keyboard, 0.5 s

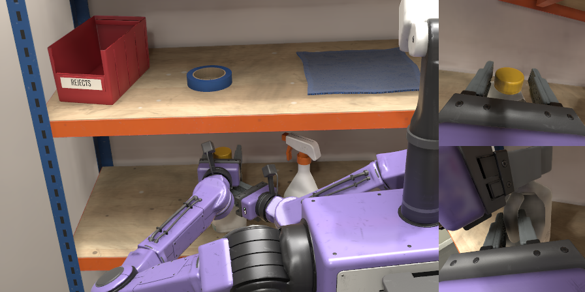R -26 833 1324, -68 6 73, 73 1 68, 25. L -32 759 1374, 12 -1 99, 99 0 -12, 64. Camera 1807, -3 47 88, 100 6 0

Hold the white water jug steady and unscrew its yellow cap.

R> w1 x6 L> d3 s2 e41
